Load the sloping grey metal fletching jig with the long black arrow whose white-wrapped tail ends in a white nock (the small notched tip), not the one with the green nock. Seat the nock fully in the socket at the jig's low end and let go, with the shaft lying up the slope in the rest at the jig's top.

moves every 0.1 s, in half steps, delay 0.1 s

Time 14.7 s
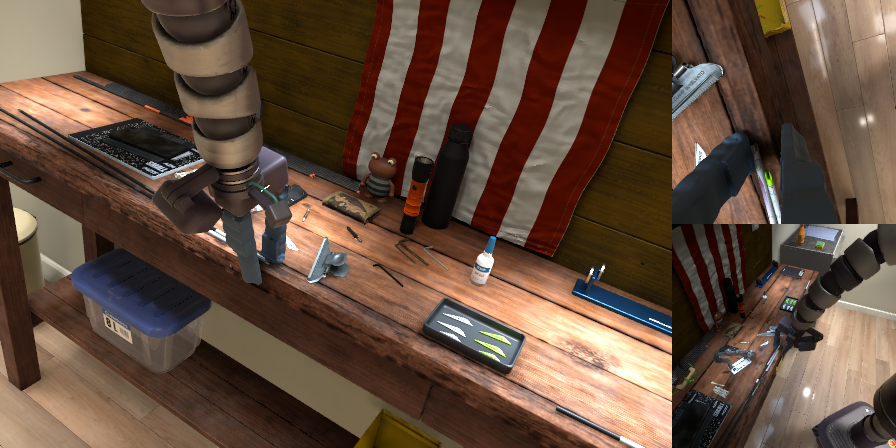C529 R487625422517596522440528425030e462500373

hold
R497500494
hold
R497500494500500500490
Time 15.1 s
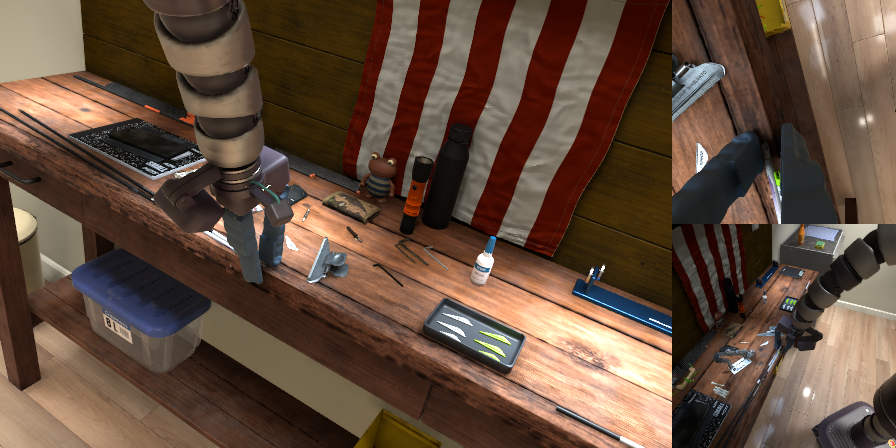C529 R487625422517596522441528425020e462500373

hold
R497500494
hold
hold
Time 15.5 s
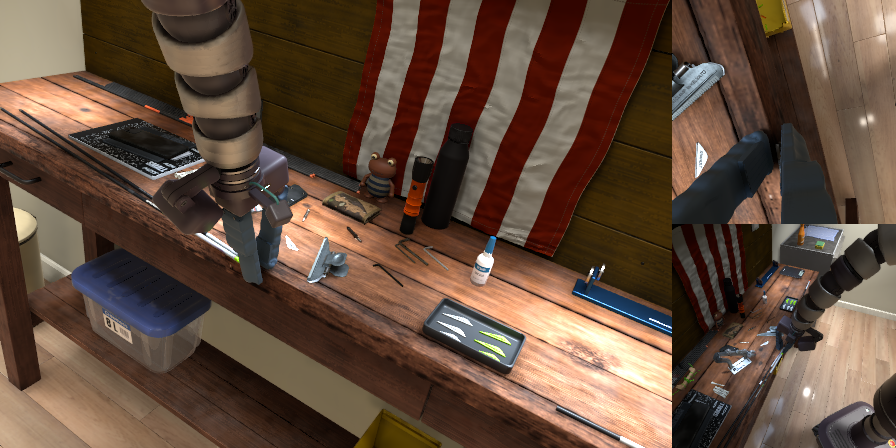C529 R487625422518596522441529425012e461499373

hold
R497500494499500501495
hold
hold
hold
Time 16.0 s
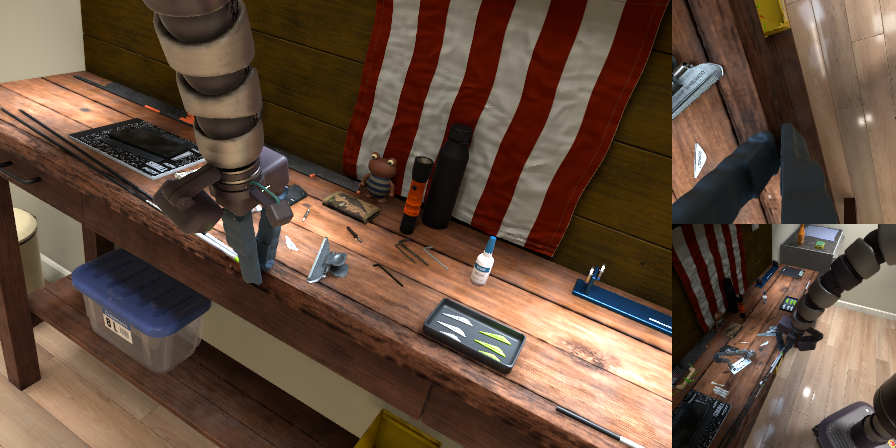C529 R487625422517596522441528424006e462500373

hold
R499500499500500500497
hold
hold
hold
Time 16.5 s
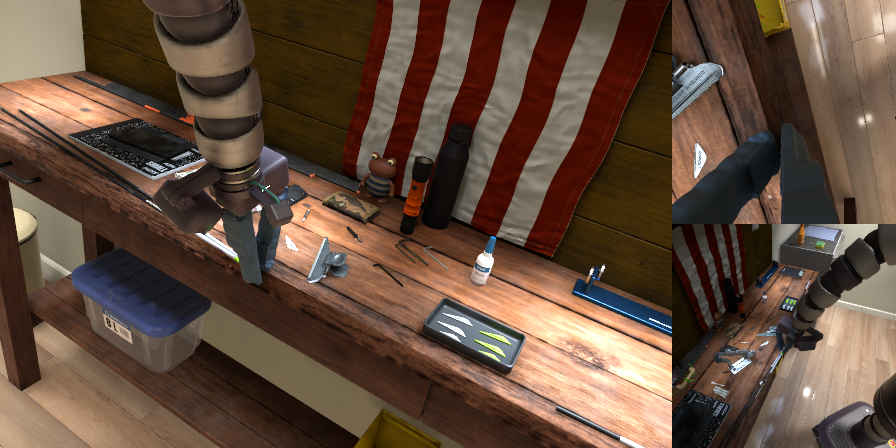C529 R487625422517596522441528424005e462500373

R512496484497502503500
R530494470492500506500
R549492458486500509500
R556496445481500515500
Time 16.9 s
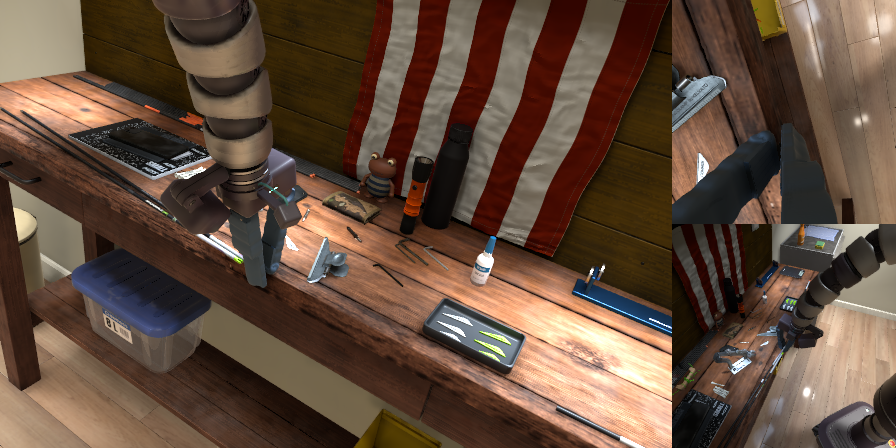C529 R491624418514597518440523423005e468502368

R560498438475502518500e532526513
R561496439474502517500e530526538
R560496444474500517500e535532548
R558494445474500517500e542540546
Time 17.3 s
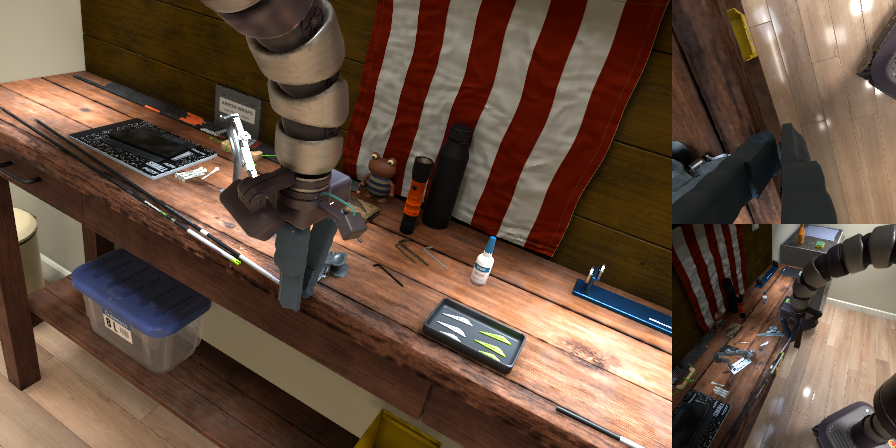C529 R505624405500600501438501422005e476507372

R557496447474500517500e549552542
R554498449477500517500e554566533
R545498457479500514500e551566522
R538500464485500511500
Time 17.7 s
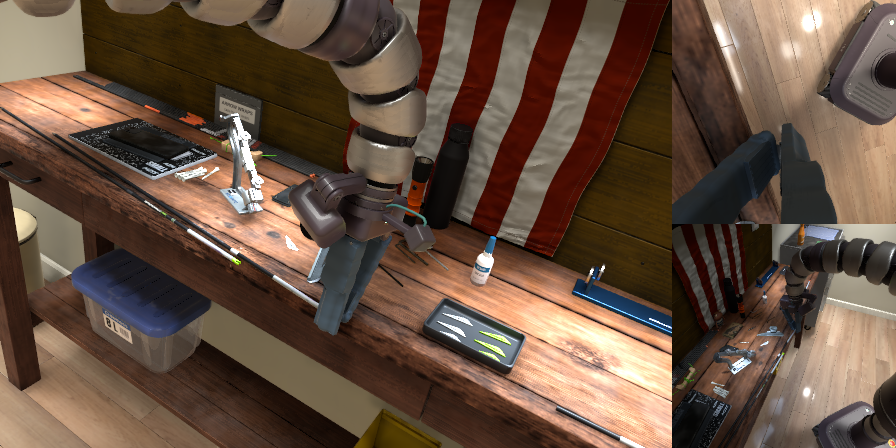C529 R518624395487598484439480423005e487519378

R522500476492500506500
R507502490496500502508
R497498494
R495496493
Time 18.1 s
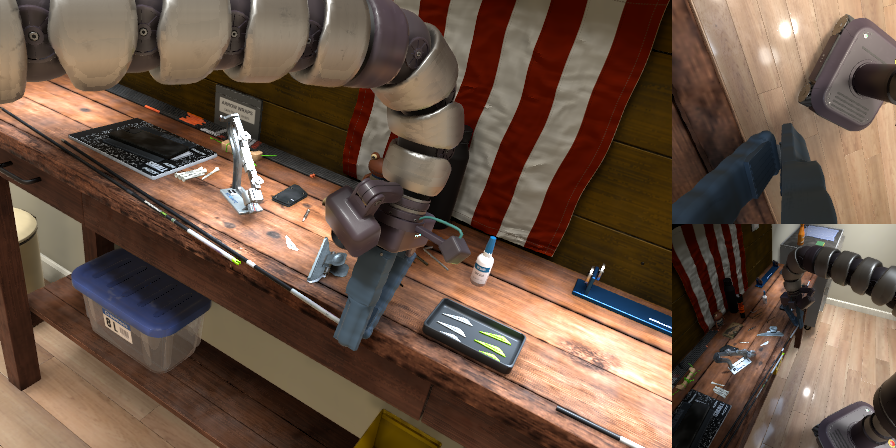C529 R522624391483596479441473424007e490525379

R496496502507500493500
R492496509515502487500e472450477
R484494518522500482500e460442466
R476494527523500481500e464444459
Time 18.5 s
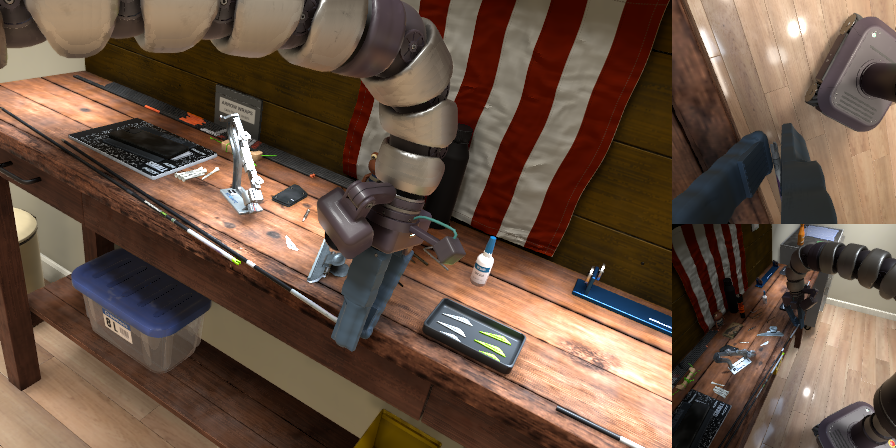C529 R520624390487598484439479423013e488518375

R473496530523500481500
R473498530523500481500
R476496529523498481500
R478494521519498485500
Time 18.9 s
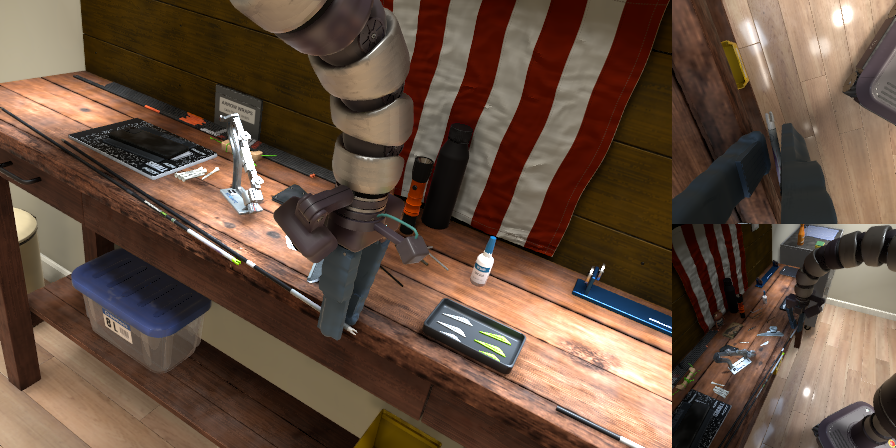C529 R515624397503600503438504422014e481504363

R484496512514500491500
R492496503
hold
R500496497
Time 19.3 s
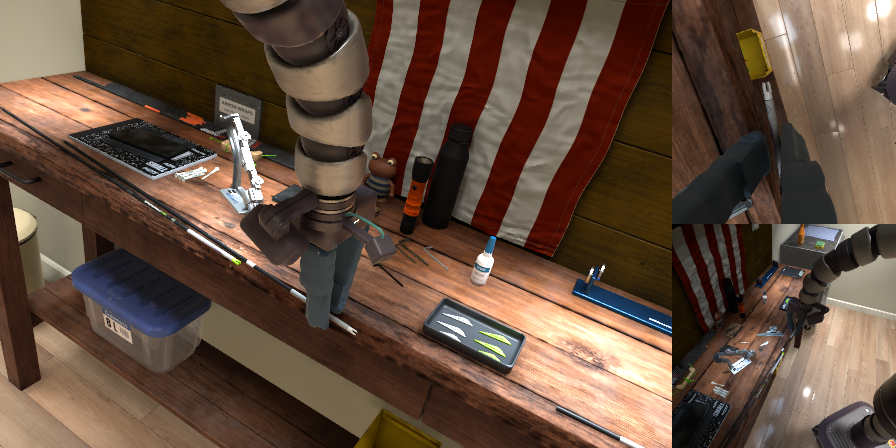C529 R512624400509599511439514422014e480502360

hold
hold
R481496512504500498504
R460498529507500495500
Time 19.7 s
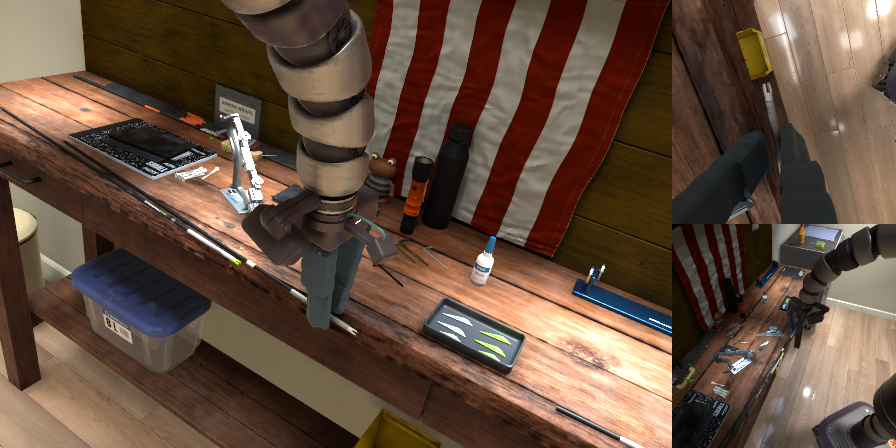C529 R512624400509599511438514423014e479502360

R444498544508500494500
R433496552510500493500
R428496558512500492500
R429498554511498494500
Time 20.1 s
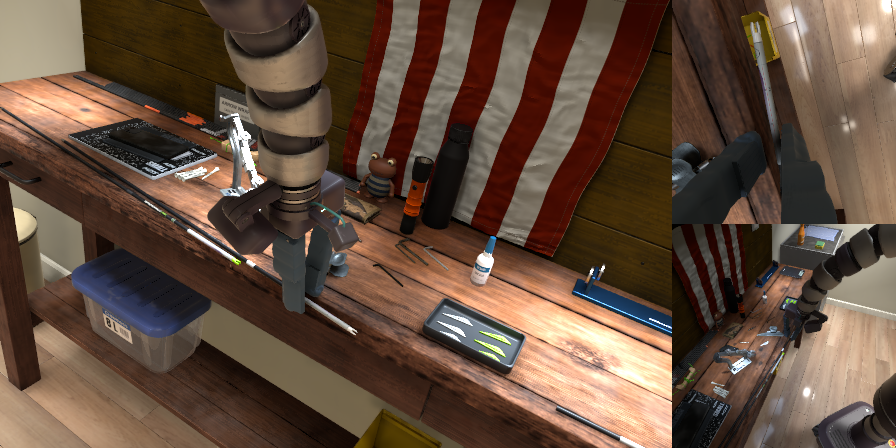C529 R500624410514598516439522423018e469499368

R441500546508498497500
R456500539
R475498521
hold
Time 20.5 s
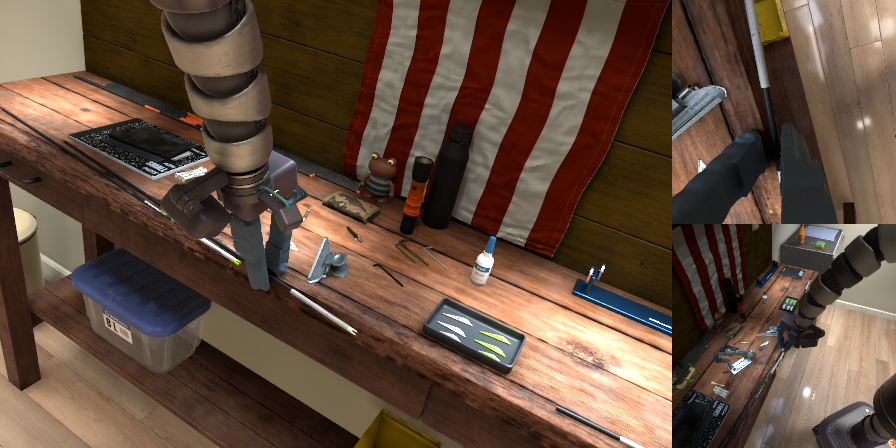C529 R489625420518596521441527424018e461498375

R497498500501500501500
R497498500
hold
R496498499500500500492
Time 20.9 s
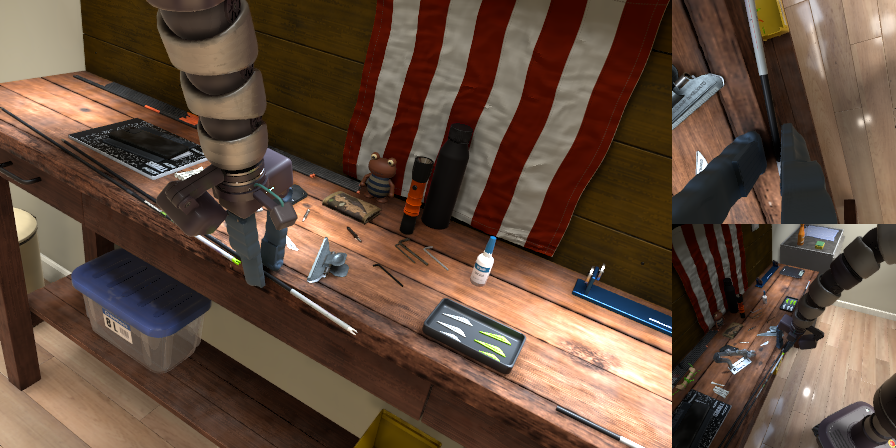C529 R488625420517596521440527425018e461498375

hold
R499500499
hold
hold
